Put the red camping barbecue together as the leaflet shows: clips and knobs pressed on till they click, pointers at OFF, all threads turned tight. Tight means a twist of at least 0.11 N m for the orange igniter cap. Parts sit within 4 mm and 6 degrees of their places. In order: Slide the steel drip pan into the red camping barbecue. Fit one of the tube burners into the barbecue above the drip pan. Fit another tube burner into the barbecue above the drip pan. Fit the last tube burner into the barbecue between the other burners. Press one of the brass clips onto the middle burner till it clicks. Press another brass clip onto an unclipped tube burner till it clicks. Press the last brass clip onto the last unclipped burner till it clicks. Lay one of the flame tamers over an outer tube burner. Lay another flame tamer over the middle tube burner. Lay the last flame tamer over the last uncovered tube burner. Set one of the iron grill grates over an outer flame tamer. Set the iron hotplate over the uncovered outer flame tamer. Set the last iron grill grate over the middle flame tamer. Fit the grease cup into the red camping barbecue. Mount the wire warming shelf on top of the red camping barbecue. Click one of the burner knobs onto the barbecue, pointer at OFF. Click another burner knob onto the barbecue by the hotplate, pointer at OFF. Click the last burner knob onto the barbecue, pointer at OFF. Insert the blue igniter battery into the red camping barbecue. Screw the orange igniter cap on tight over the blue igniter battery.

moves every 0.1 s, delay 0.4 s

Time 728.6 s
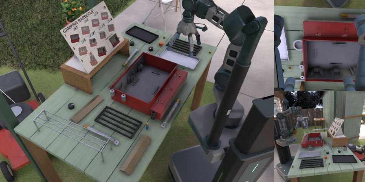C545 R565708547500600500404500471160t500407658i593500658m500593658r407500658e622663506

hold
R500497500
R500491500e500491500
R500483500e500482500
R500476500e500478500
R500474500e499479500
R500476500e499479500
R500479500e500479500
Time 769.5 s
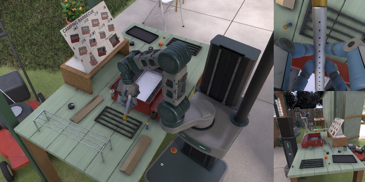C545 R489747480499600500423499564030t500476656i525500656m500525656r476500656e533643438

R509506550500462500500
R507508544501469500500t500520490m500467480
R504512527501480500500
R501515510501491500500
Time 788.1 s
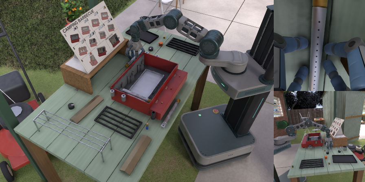C545 R491788622492600504470494595073t500448657i541500657m500540657r446500657e552690587

R504501497499499498500t500494501i512500500r489500499
Rt500489500i513500500m500514500r499500502
R499500500499500499500t500490500i509500500r510500504
R497500502499500498500t500486499i512500500m500512500r504500503
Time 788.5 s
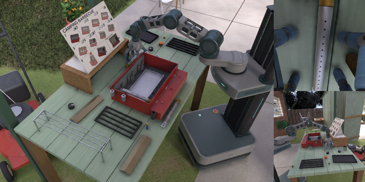C545 R493788621495600502470497595108t500432657i559500657m500559658r417500656e552690587

R495500503499500498500t500496500m500508500r505500502
R497494502t500501500r505500500
R501485499r506500500
R504477498
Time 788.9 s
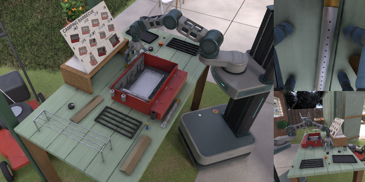C545 R494788621498600500470499595134t500420657i573500658m500574658r413500657e551692588

R505474498
R504473498500500499500
R504473497
R503470498
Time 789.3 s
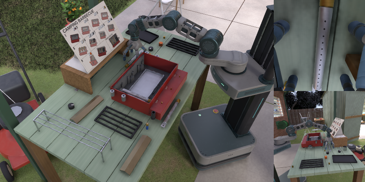C545 R494784621499600500470500595142t500419657i580500658m500580658r418500657e552689587

R502465500
R500459501
R500456501
R500461500
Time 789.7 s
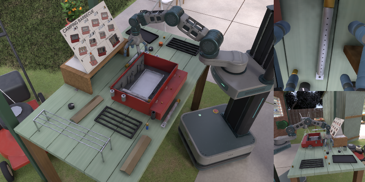C545 R495773620500600500470500595142t500419657i580500658m500580658r419500658e554681585

R500471500
R500483499
R500493500
hold
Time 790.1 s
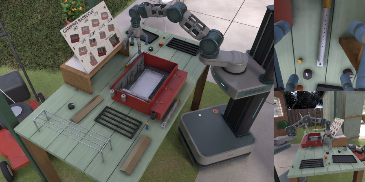C545 R496755620500600500470500595142t500419657i580500658m500580658r419500658e557675584

hold
hold
R501507501t500512500i488500500m500489500r512500500
R501514502500501500500
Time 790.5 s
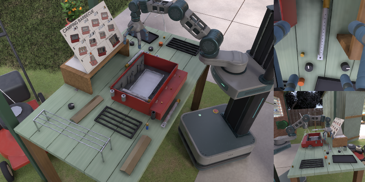C545 R496749620500600500470500595142t500419657i580500658m500580658r419500658e557674584

R502518503t500512500i488500500m500489500r512500500
R502517503500502500500t500512500i489500500m500489500r511500500
R501516503t500512500i488500500m500489500r512500500
R501517503500502500500t500512500i488500500m500489500r512500500
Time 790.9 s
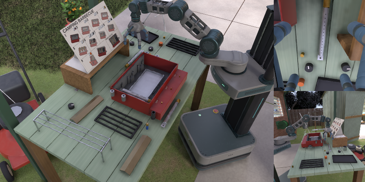C545 R496752621500600500470500595127t500428657i573500658m500574658r427500658e557675585

R502517503t500512500i488500500m500489500r512500500
R502516503500501500500t500512500i488500500m500488500r512500500
R502516503500501500500t500512500i488500500m500488500r512500500
R502517504500502500500t500512500i488500500m500488500r512500500
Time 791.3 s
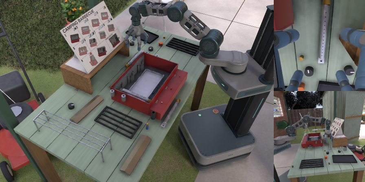C545 R496759622500600500473500596101t500442657i560500658m500562658r440500658e556678586

R502517504t500507500i488500500m500488500r512500500
R502517503501502500500t500505500i494500500m500489500r506500500
R501517503t500503500i494500500m500494500r506500500
R502517502500501500500i496500499m500496499r504500499
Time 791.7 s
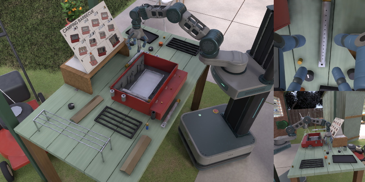C545 R497766623500600499475501597073t500456657i547500658m500548658r453500658e556680587

R501517503500501500500t500509498i485500496m500488496r514500496
R501518503500501500500t500504499i494500498m500493498r506500498
R498522503t500499501i501500501m500501501r499500501
R496524504t500496501m500505502r494500502
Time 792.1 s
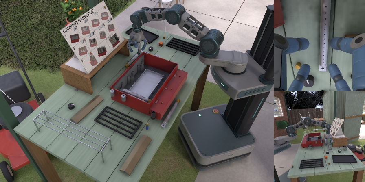C545 R498774625500600500477500597058t500462657i539500658m500539658r461500658e555683588

R494524504
R494520503
R497512501
R499504501i501500500
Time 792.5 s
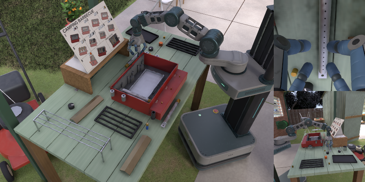C545 R497784626501600500478500597054t500463657i536500657m500536657r464500657e553690591

hold
R500501500500501500500t500505500i495500500m500495500r505500500
hold
hold
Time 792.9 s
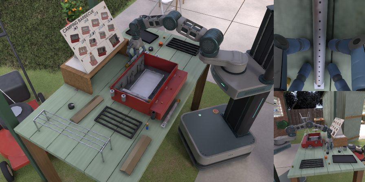C545 R496788627500600500477500597055t500463657i536500657m500537657r463500657e552695592

Rt500505500i495500500m500495500r505500500
Rt500505500i495500500m500495500r505500500
Ri495500500m500495500
Rt500505500i495500500m500495500r505500500
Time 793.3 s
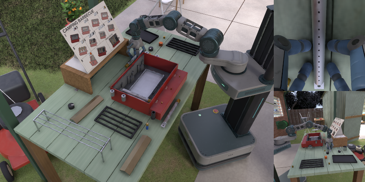C545 R496788627500600500478500598046t500467657i533500657m500533657r467500657e552695592

Rt500505500i495500500m500495500r505500500
Rt500499500i495500500m500498500r505500500
R501501500t500504498i492500497m500492497r507500497
Rt500514493i478500489m500478489r520500490
Rt500523488i467500480m500467480r532500481
